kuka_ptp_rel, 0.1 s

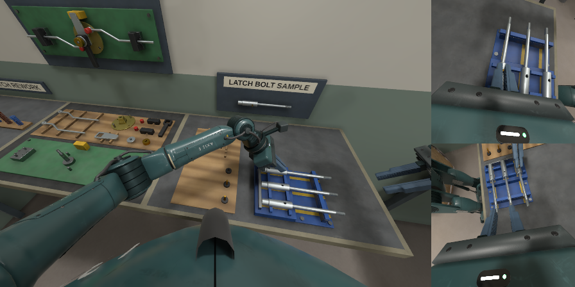R joints 71 105 -84 105 -41 74 -93, 312 -406 151, 12 71 -69, 99 -16 1, 26. L joints 57 -3 -69 72 -101 61 -40, 425 -215 58, -12 -71 -70, -99 17 0, 5. Torso joints 364. Base. Camera 109 0 493, 70 0 -72, 0 -100 0

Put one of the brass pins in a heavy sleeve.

L: PTP_REL {A1 0.16, A2 0.03, A3 0.04, A4 0.21, A5 0.02, A6 0.13, A7 0.25}
L: GRIP(0.4)
